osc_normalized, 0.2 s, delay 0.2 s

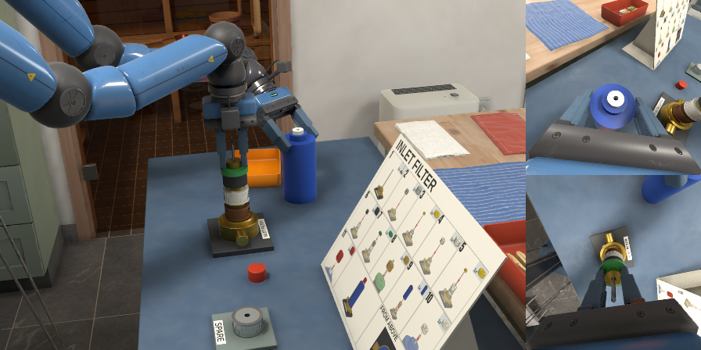R 526 138 170, 0 0 -100, 100 1 0, 28. L 666 290 136, 49 -62 -61, -79 -62 0, 72. Base. Camera 527 -1035 695, 4 90 -43, 100 -7 -5

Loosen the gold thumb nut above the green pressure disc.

[0.000, 0.000, 0.000, 0.000, 0.000, 0.627, 0.99, 0.000, 0.000, 0.000, 0.000, 0.000, 0.000, -0.43, 0.000, 0.000, 0.000]
